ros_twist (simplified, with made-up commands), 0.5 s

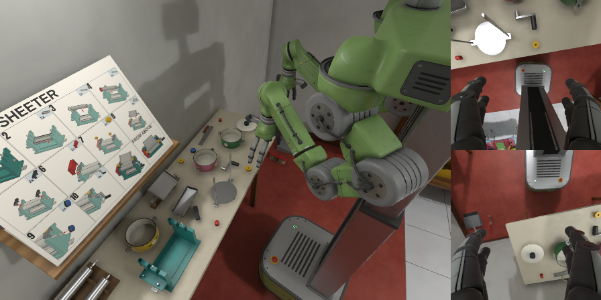R 398 -229 1009, 0 0 -100, 0 100 0, 126, tips 18 -74 147, 18 74 147, -18 74 147, -18 -74 147. L 304 100 1008, 0 0 -100, 0 -100 0, 126, tips 18 74 147, 18 -74 147, -18 -74 147, -18 74 147. Base. Camera 5 717 1679, 45 -56 -70, -79 -61 -2

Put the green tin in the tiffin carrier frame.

right_twist: {linear: {x: -0.001, y: -0.001, z: 0.000}, angular: {x: 0.00, y: 0.00, z: 0.00}}
right_gripper: {position: 0.126}
right_thumb: {thumb_x: 0.000, thumb_y: 0.000, thumb_z: 0.000}
right_index: {index_x: 0.000, index_y: 0.000, index_z: 0.000}
right_middle: {middle_x: 0.000, middle_y: 0.000, middle_z: 0.000}
right_ring: {ring_x: 0.000, ring_y: 0.000, ring_z: 0.000}
left_twist: {linear: {x: -0.001, y: -0.001, z: 0.000}, angular: {x: 0.00, y: 0.00, z: 0.00}}
left_gripper: {position: 0.126}
left_thumb: {thumb_x: 0.000, thumb_y: 0.000, thumb_z: 0.000}
left_index: {index_x: 0.000, index_y: 0.000, index_z: 0.000}
left_middle: {middle_x: 0.000, middle_y: 0.000, middle_z: 0.000}
left_ring: {ring_x: 0.000, ring_y: 0.000, ring_z: 0.000}
cmd_vel: {linear: {x: 0.093, y: 0.047}, angular: {z: -0.238}}
